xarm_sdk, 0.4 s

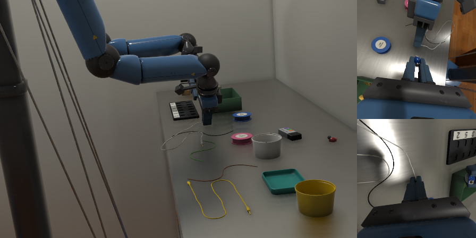R 495 -73 24, 5 45 -89, 10 88 46, 4. L 499 23 91, -4 -67 -74, -100 5 1, 14. Base. Camera 65 -1629 473, 20 94 -26, 97 -23 -10
right.set_servo_cartesian([494.9, -73.1, 23.9, 152.9, 0.1, 173.8])
right.set_gripper_position(38)
left.set_servo_cartesian([499.5, 23.2, 90.6, 179.1, -42.2, -92.4])
left.set_gripper_position(131)
base.move(0.0, 0.0, 0.0)

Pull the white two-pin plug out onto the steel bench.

right.set_servo_cartesian([494.5, -72.8, 19.2, 153.3, 0.1, 173.8])
right.set_gripper_position(173)
left.set_servo_cartesian([499.4, 23.2, 90.6, 179.1, -42.2, -92.4])
left.set_gripper_position(0)
base.move(0.1, -0.1, 0.0)
